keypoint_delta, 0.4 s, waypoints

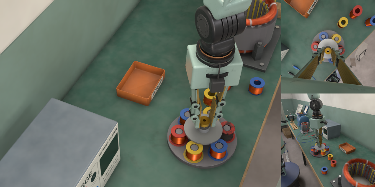R 168 966 794, 0 100 1, 99 0 11, 30. Camera 1066, -1 74 68, 100 1 0

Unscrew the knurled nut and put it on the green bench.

R500499501511499494490499501
